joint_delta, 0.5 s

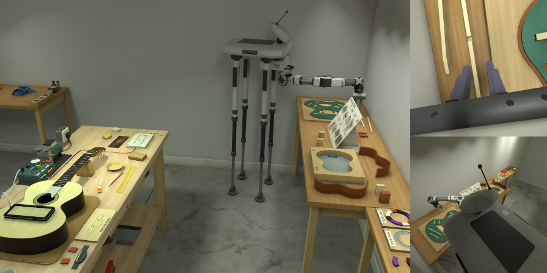R joints 22 97 -99 76 -101 98 126, 856 69 82, 12 -40 -91, -96 -28 0, 26. Torso joints 685. Base. Camera 846 -3214 1256, -35 83 -43, 92 38 -1

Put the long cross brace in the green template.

R492494493464496497501500 B500500500
